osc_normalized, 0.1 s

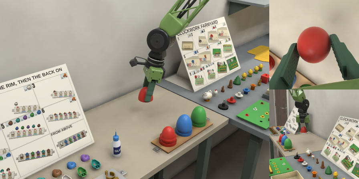R 828 -3 99, 20 8 -98, 37 -93 0, 56. Base. Camera 636 1064 699, 19 -86 -47, -97 -22 1

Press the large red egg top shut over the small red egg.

[-0.083, 0.112, -0.005, -0.007, -0.005, 0.114, 0.10, 0.000, 0.000, 0.000]
